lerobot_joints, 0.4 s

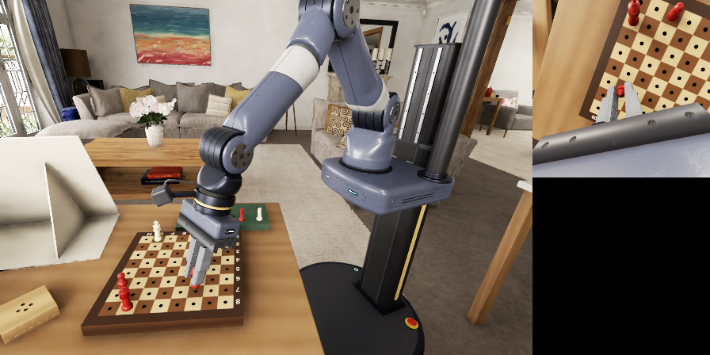R joints -21 60 68 0 33 0, 642 226 845, 31 12 -94, 36 -93 0, 13. Torso joints 520. Base. Camera 683 601 1182, -38 -84 -39, -92 40 4
{"j1.pos": -21.2, "j2.pos": 59.9, "j3.pos": 67.6, "j4.pos": -0.4, "j5.pos": 33.0, "j6.pos": 0.4, "grip.pos": 12, "t1.pos": 520.3, "forward.pos": 0.0, "left.pos": 0.0, "turn_left.pos": 0.0}

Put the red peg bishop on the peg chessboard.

{"j1.pos": -21.3, "j2.pos": 60.3, "j3.pos": 67.6, "j4.pos": -0.4, "j5.pos": 32.1, "j6.pos": 0.4, "grip.pos": 0, "t1.pos": 520.3, "forward.pos": 0.1, "left.pos": -0.2, "turn_left.pos": 0.0}
